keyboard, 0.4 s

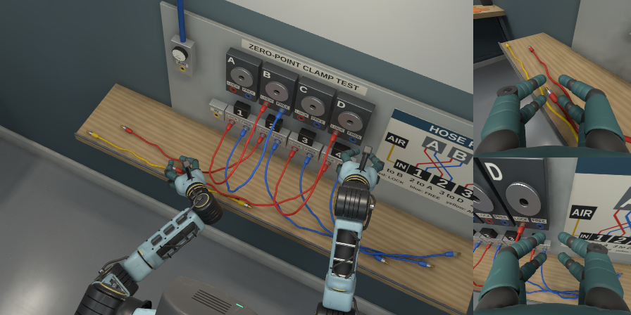R 327 1236 763, 28 53 80, 95 0 -33, 17, tips 19 -17 131, 19 17 131, -19 17 131, -19 -17 131. L -135 1501 901, -40 41 82, 90 0 44, 17, tips 19 17 131, 19 -16 131, -19 -17 131, -19 17 131. Base. Camera 1559, 2 85 53, 100 -2 0

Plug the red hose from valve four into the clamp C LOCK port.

L> a5 f19 w17 i1 q3 z8 thumb 0 4 0 index 0 -4 0 middle 0 -5 0 ring 0 5 0
